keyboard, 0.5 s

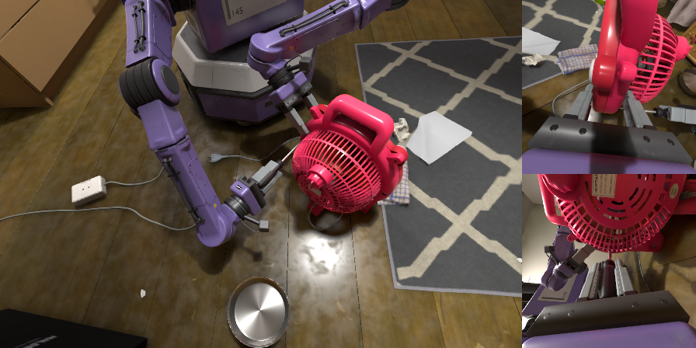R -23 571 343, 68 0 73, 21 96 -19, 25. L 80 518 450, 53 67 -53, -70 -1 -71, 54. Camera 720, -9 86 50, 99 10 0

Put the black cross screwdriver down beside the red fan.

R> a7 r1 s6 k12 l13 x25 L> x40
